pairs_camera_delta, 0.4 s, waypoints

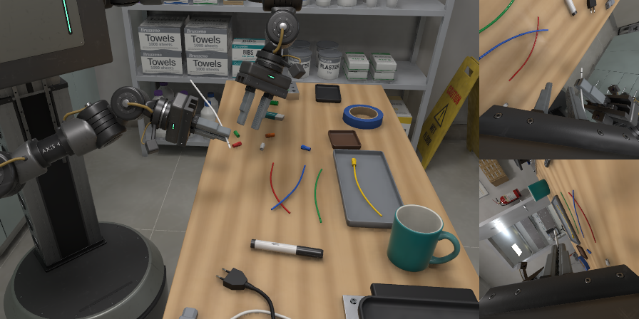R -33 -55 931, 95 31 4, -24 64 74, 3. L 21 -84 957, -33 93 13, -83 -23 -51, 28. Camera 587, 0 -84 -54

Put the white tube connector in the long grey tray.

R: position x=+6 y=-10 z=+2 rotation rx=-21.3 ry=-7.2 rz=-7.4 grip=-3 | L: position x=+26 y=-16 z=+99 rotation rx=-7.3 ry=+22.0 rz=-5.6
